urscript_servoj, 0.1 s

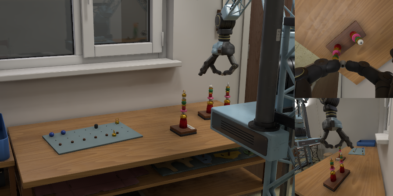R joints 27 36 14 92 -9 54 -50, 744 -212 232, 0 1 -100, 77 64 1, 9, tips 0 -19 158, 30 106 170, 0 13 160, -30 107 170. Torso joints 485. Base. Camera -875 940 629, 88 -39 -26, -41 -91 0
servoj([0.4732, 0.6199, 0.2408, 1.6042, -0.1608, 0.9375, -0.8756])
rq_move(239)
set_thumb([0.000, -0.019, 0.158])
set_index([0.030, 0.106, 0.170])
set_middle([0.000, 0.013, 0.160])
set_ring([-0.030, 0.107, 0.170])
set_torso([0.485])
set_base([0.000, 0.000, 0.0000])

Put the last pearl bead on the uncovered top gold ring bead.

servoj([0.4962, 0.6386, 0.2211, 1.5670, -0.1545, 0.9547, -0.8721])
rq_move(255)
set_thumb([0.000, -0.017, 0.157])
set_middle([0.000, 0.009, 0.158])
set_ring([-0.030, 0.106, 0.170])
set_base([0.000, 0.000, 0.0001])
